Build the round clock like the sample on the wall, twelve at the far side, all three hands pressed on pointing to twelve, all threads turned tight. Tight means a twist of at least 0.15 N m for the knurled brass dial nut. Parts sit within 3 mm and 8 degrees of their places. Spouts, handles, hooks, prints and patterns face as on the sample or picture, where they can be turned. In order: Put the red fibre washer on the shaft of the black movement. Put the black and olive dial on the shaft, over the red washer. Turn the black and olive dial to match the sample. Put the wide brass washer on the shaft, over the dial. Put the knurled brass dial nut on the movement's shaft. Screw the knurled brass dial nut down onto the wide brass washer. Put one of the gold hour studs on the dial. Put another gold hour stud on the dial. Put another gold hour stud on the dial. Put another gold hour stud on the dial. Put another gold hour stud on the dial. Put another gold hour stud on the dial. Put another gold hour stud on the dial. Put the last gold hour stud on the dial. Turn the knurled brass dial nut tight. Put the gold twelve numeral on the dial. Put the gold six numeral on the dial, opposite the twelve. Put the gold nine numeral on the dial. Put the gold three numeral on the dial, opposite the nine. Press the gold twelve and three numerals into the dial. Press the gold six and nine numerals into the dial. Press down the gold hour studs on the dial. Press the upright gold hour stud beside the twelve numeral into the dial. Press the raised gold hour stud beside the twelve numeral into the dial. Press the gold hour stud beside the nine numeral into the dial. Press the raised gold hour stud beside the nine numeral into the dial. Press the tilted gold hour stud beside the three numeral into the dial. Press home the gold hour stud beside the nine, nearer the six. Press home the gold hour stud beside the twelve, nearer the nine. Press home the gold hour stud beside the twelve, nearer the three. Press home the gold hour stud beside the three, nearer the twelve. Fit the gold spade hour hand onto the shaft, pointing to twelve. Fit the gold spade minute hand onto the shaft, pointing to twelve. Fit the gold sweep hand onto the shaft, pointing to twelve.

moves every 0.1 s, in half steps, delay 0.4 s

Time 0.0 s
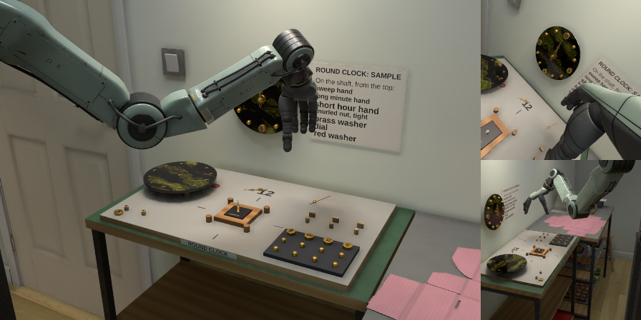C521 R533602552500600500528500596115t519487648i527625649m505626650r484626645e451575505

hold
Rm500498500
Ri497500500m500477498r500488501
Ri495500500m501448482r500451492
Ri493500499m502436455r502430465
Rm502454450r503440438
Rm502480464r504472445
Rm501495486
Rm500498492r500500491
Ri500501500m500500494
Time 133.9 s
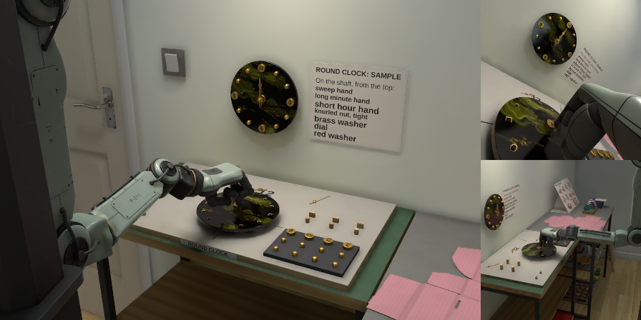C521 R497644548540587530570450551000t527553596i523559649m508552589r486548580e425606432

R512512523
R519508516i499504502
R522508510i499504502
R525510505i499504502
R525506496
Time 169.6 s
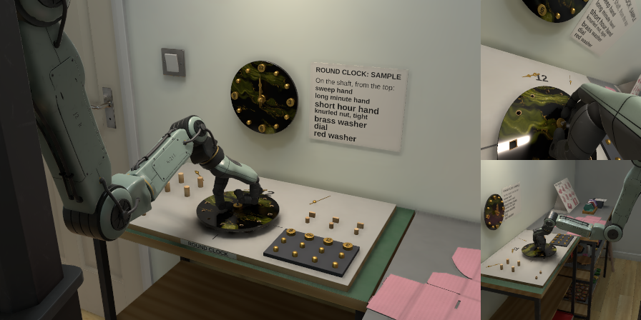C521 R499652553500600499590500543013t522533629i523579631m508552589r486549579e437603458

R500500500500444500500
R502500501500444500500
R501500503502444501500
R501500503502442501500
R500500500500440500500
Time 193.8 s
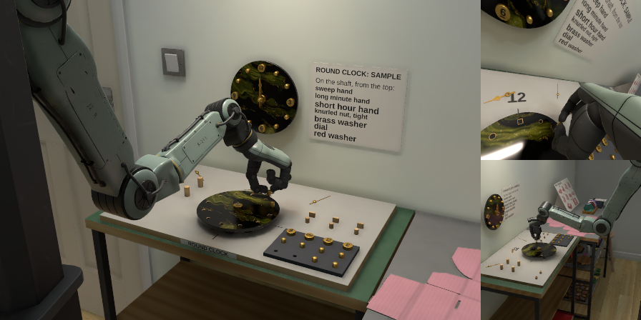C521 R518643561500600499596500527000t522541629i525567632m508553578r486550570e448597476

R501502498t501503499i500497498m500500502r500500501
Rt501503498r500500502
Rm500500503r500499502
R500502500r500499502
R499508497
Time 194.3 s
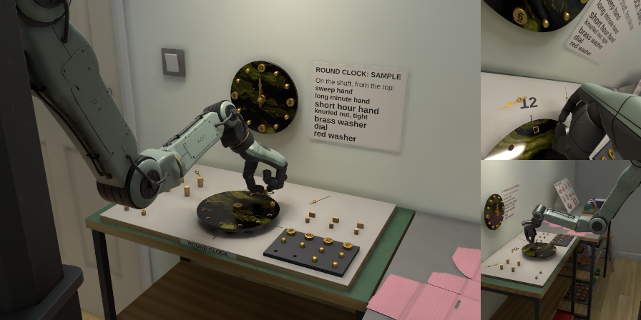C521 R518647565500600500596500527000t522541630i525567632m508553579r486550570e448596477

R499512497
R500512500
R502508501
R500506500
R500506500
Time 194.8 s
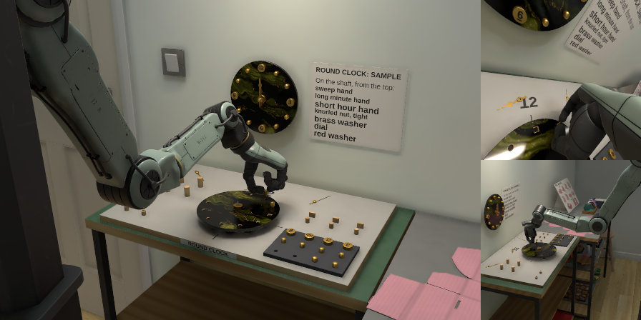C521 R518648565500600500596500527000t523541629i524567631m508553581r486549573e448596477

R500508500
R498510499
R498510499
R500512500
R500514500i501496498
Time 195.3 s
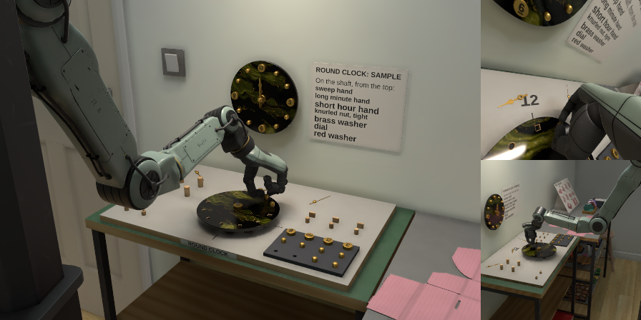C521 R518650565500600500596500527000t523541629i524567631m508553581r486549573e448596477

Rt500504500i501495498m500500499r500501499
R498514499r500501498
Rm500500498
Rm500500498r500500498
Rm500500498
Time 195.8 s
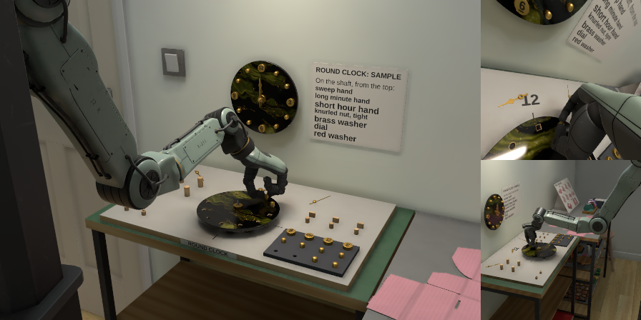C521 R518651565500600500596500527000t523541628i525568631m508553581r486549573e448596477

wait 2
R499506497t500502500i500497499
R499500497t500499500i500499500
R499496497i500501500
R500494500t500499500
R500492500t500499500i500502500
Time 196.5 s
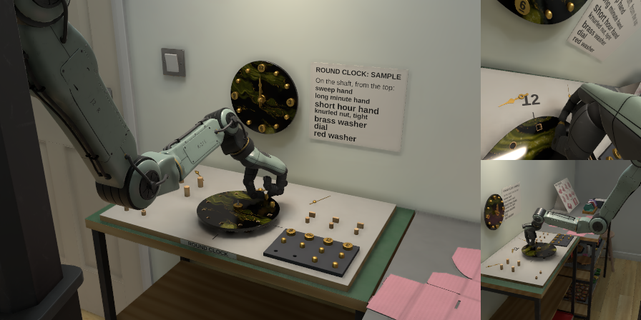C521 R518651565500600500596500527000t522541628i525568631m508553579r486550570e448596477

R498488499t500498500
R500484500t500495500i499506499m500499505r500499504
R500484500t500497500m500500507r500499506
R500490500t500499500m500500507r500499507
Rm500500506r500499506
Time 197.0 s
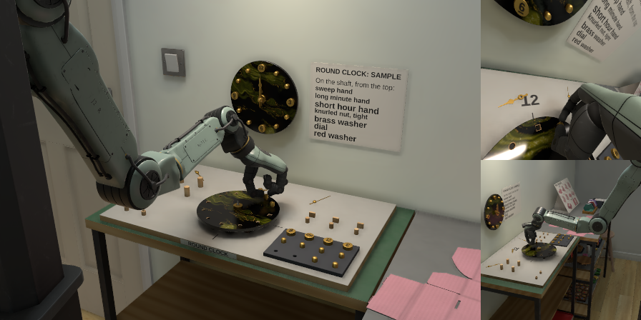C521 R518649565500600500596500527002t522540628i524569632m508553578r486550570e448596477

hold
hold
R508500479m499500501r500500501
R516500456
R524500431m500500501
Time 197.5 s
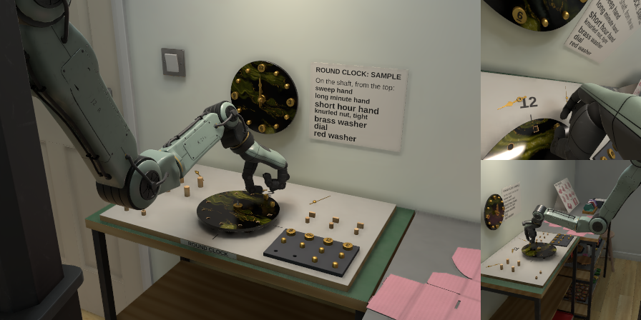C521 R517647565500600500596500527007t522537628i524575631m508552587r486548578e448596477

R530500413
R531502404
R532500403
R533500404
R534502402
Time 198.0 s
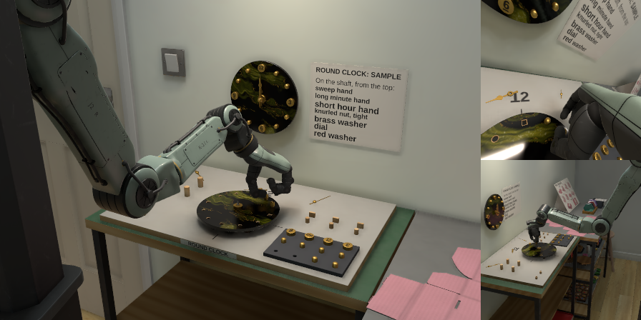C521 R522647554500600500596500527007t522537628i524575631m508552589r486548580e447600467

R533502401
R533502401
R532502403
R532500405
R529500415
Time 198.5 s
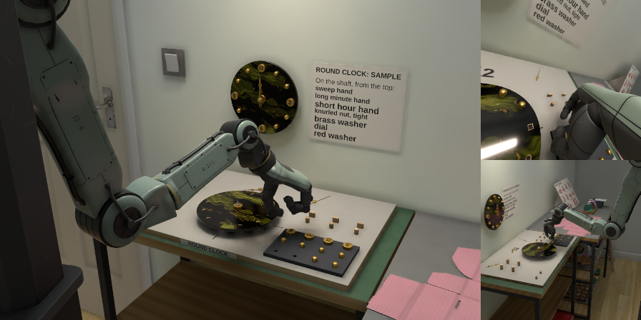C521 R531647527500600500596500527007t522537628i524575631m508552589r486548580e442604453

R524502428
R518502450
R510500471
R505500487
hold
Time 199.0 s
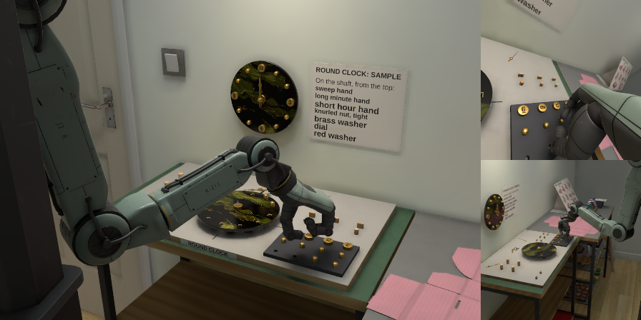C521 R539647501500600500596500527007t522537628i524575631m508552589r486548580e438605445

hold
hold
R498510499
R497520501
R499524502
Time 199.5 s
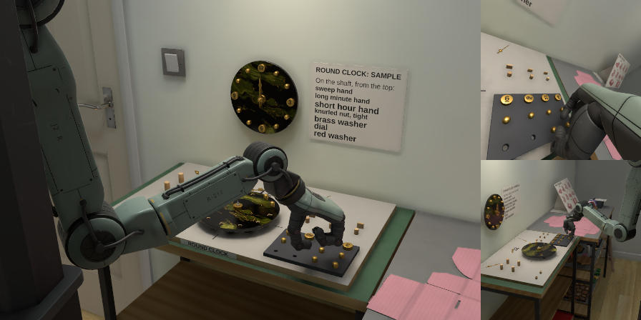C521 R541647496500600500596500527007t522537628i524575631m508552589r486548580e438605444

R500522500
R500520500
R500516500
R500510500
R500506500
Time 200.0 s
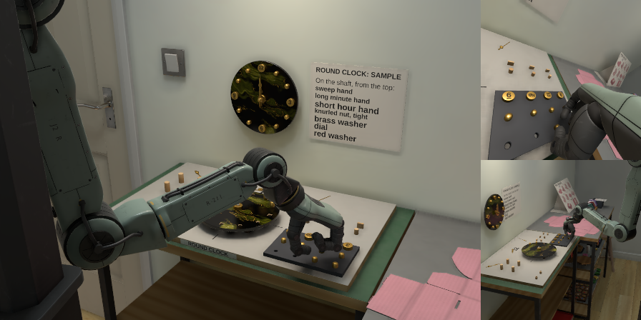C521 R541652496500600500596500527007t522537628i524575631m508552589r486548580e437605444

hold
hold
hold
Rt500503500i500497500
Rt500504500i501495500
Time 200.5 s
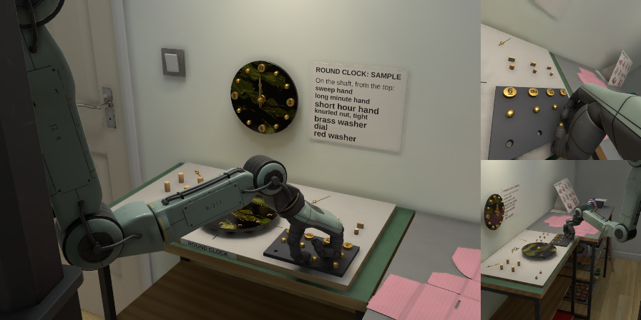C521 R541655496500600500596500527007t522537628i524575631m508552589r486548580e437605444

hold
Rt500503500i501495500
Ri500495500
Rt500502500i500495500
Rt500499500i500499500
Rt500501499i500498498m500500499r500500499
Rt501503498i501497497m500499496r500500496
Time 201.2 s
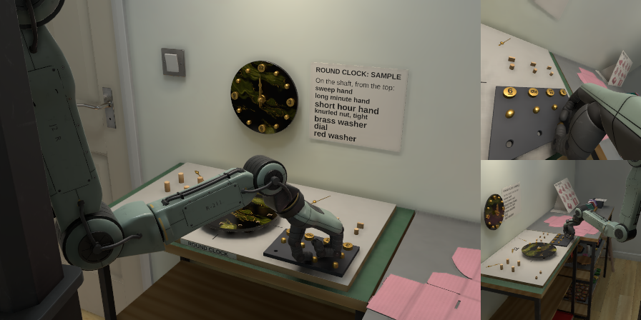C521 R541655496500600500596500527000t522542628i525568631m508552589r486548580e437605444

hold
Rt501504499i501496499m500500496r500500496
Rm500500496r500500497
R500498500m500500496r500500497
R500492500t500504498m500500496r500501497
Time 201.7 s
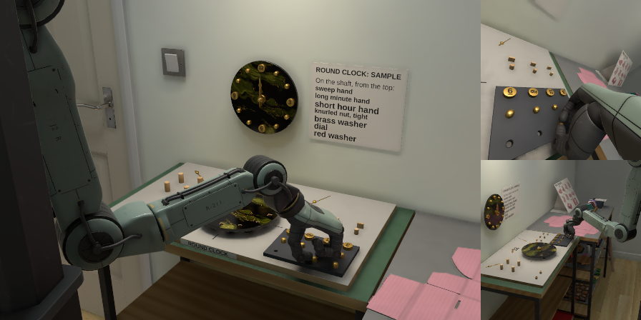C521 R541655496500600500596500527000t523541628i525567630m508551586r486548576e437605444

R497476501
R496456502m500501497r500501497
R479456516
R450470538
R426488554m500501499r500501499
